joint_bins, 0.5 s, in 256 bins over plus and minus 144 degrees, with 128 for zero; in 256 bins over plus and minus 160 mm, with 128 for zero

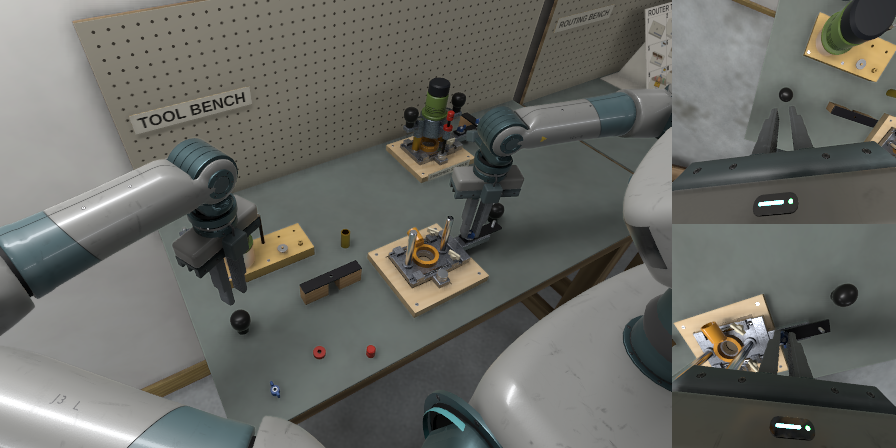R joints 88 57 -94 128 -94 86 96, 475 -277 62, 1 0 -100, -43 -90 0, 14. L joints 105 50 -101 122 98 -86 -83, 509 246 147, 0 1 -100, 45 -89 -1, 20. Torso joints 689. Base. Camera 38 310 761, 61 -34 -71, -49 -87 0

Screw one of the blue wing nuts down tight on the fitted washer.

127 128 129 128 127 129 180 0 128 128 128 128 128 128 128 40 130 128 128 128
